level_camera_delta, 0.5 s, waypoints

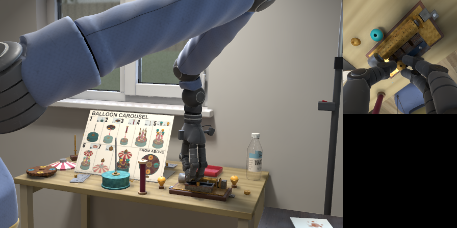R 74 378 1274, 0 100 1, 42 1 -91, 9, tips 0 -18 175, 15 14 178, -15 13 177. Camera 446, 0 14 99, 100 -2 0

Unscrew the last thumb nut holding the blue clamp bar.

R499500498500385500491t500505498i500492497m500496498
